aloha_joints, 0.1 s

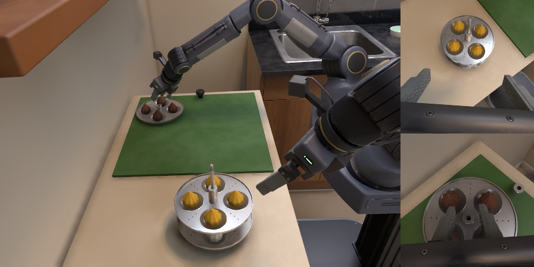R joints -15 57 -26 66 -41 35 69, 715 -284 91, 49 -40 -77, -63 -78 0, 34. L joints 20 -8 -12 102 17 66 -82, 381 370 283, 44 -36 -82, -64 -77 0, 110. Torso joints 534. Base. Camera 496 783 659, 5 -81 -58, -100 -2 -6
[0.356, -0.133, -0.214, 1.774, 0.294, 1.154, -1.426, 1.00, -0.268, 1.001, -0.460, 1.155, -0.720, 0.605, 1.206, 0.31, 0.534, 0.000, 0.000, 0.000]

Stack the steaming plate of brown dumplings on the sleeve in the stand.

[0.356, -0.133, -0.214, 1.774, 0.294, 1.154, -1.426, 1.00, -0.261, 1.055, -0.484, 1.161, -0.728, 0.551, 1.249, 0.31, 0.534, 0.000, 0.000, 0.000]
